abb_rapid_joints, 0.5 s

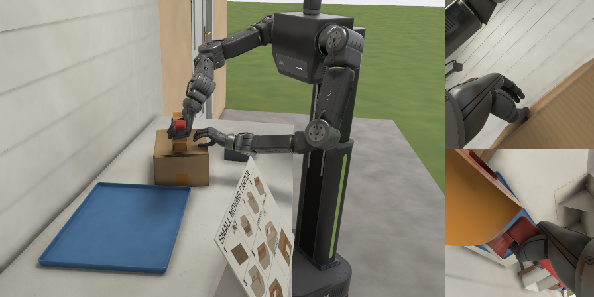R joints 74 1 -91 64 43 -58 -77, 656 67 269, 92 -17 -35, -22 51 -83, 0, tips 30 49 89, 16 26 65, 5 25 64, -7 22 63, -18 26 64. L joints 21 18 -72 84 -103 -32 131, 469 -92 157, 66 -53 -52, -41 32 -85, 17, tips 13 -25 104, 17 -55 105, 3 -55 105, -11 -56 102, -23 -58 92. Torso joints 848. Base. Camera 1053 1220 746, -43 -81 -40, -89 46 1
T_ROB_R: MoveAbsJ [74.5,1.3,-91.2,64.0,43.3,-58.2,-76.8], vmax, fine, tool0;
T_ROB_R: g_MoveTo 0.0;
T_ROB_R: Set_thumb [30.2,48.8,88.9];
T_ROB_R: Set_index [16.1,26.5,64.9];
T_ROB_R: Set_middle [4.9,25.1,64.5];
T_ROB_R: Set_ring [-7.2,21.9,62.8];
T_ROB_R: Set_little [-18.1,25.5,63.9];
T_ROB_L: MoveAbsJ [20.5,18.4,-71.6,83.6,-102.7,-32.0,131.5], vmax, fine, tool0;
T_ROB_L: g_MoveTo 17.3;
T_ROB_L: Set_thumb [12.8,-25.3,103.6];
T_ROB_L: Set_index [17.4,-55.1,105.3];
T_ROB_L: Set_middle [3.3,-55.3,105.1];
T_ROB_L: Set_ring [-10.7,-56.0,102.1];
T_ROB_L: Set_little [-23.4,-57.7,91.9];
Set_torso [848.1];
Set_base [0.0,0.0,0.0];

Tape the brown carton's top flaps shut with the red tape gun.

T_ROB_R: MoveAbsJ [74.4,-7.0,-90.3,51.4,44.7,-55.1,-80.7], vmax, fine, tool0;
T_ROB_R: Set_thumb [28.1,61.0,81.8];
T_ROB_R: Set_index [17.7,38.0,44.0];
T_ROB_R: Set_middle [4.5,36.1,47.0];
T_ROB_R: Set_ring [-8.0,33.9,37.7];
T_ROB_R: Set_little [-18.0,32.5,36.9];
T_ROB_L: MoveAbsJ [20.6,18.3,-72.0,82.8,-103.1,-32.3,132.1], vmax, fine, tool0;
T_ROB_L: g_MoveTo 44.9;
T_ROB_L: Set_thumb [11.9,1.8,104.2];
T_ROB_L: Set_middle [3.3,-55.4,105.1];
T_ROB_L: Set_ring [-10.7,-55.6,102.1];
T_ROB_L: Set_little [-23.3,-57.6,91.9];
